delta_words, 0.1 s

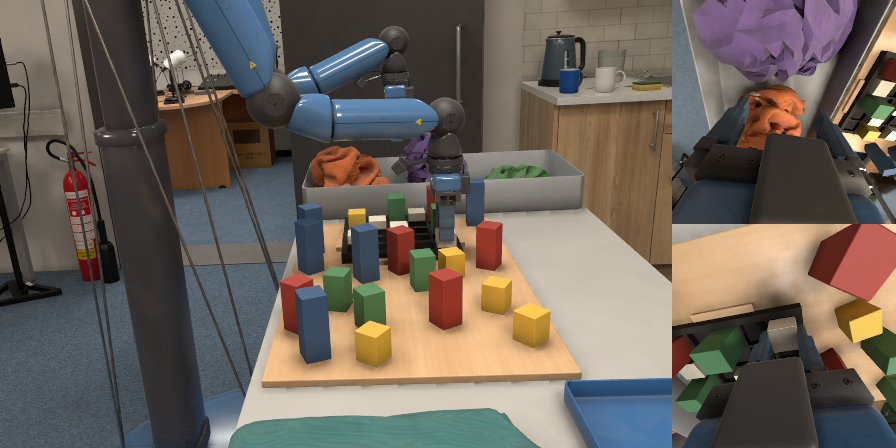R 192 418 1171, 0 100 0, -4 0 -100, 37. L 136 294 1586, 0 100 0, -4 0 -100, 94. Base. Camera 480, -2 32 95, 100 6 0

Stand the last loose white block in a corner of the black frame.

R down 12 tipaway 0 close 9 L right 0 B500500500
